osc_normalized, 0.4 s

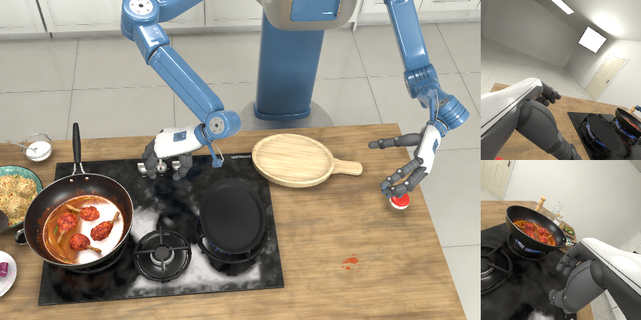R 751 -559 147, 1 -24 -97, -8 -97 24, 49, tips 21 31 176, 30 102 178, 6 100 178, -18 101 173, -39 104 155. L 834 85 244, 1 -89 -45, -100 3 -7, 136, tips 21 15 175, 30 -148 177, 6 -149 178, -18 -150 173, -40 -147 146. Camera 1769 -468 1549, -60 8 -80, 9 99 3

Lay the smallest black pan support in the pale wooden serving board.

[0.119, 0.014, 0.024, -0.023, -0.013, 0.011, 0.31, -0.004, -0.025, 0.005, 0.002, 0.011, 0.006, 0.000, 0.015, 0.005, 0.000, 0.000, 0.000, 0.000, 0.000, 0.000, 0.000, -0.001, -0.001, 0.000, 0.000, 0.000, -1.00, 0.000, 0.000, 0.000, 0.000, 0.000, 0.000, 0.000, 0.000, 0.000, 0.000, 0.000, 0.000, 0.000, 0.000, 0.000]
